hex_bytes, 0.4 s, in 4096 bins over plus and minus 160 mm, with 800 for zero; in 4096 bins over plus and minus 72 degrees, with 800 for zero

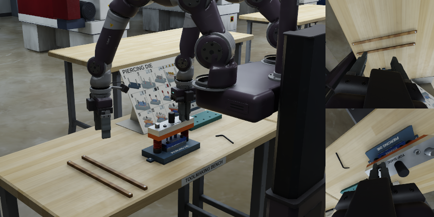R 82 598 1608, 1 100 0, -90 1 -44, 11. L -202 551 1361, -1 100 1, -41 -1 91, 70. Base. Camera 736, 0 33 94, 100 0 0

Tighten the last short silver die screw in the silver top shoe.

7E083B8027FD805D33FFF800800800800800800417800800800
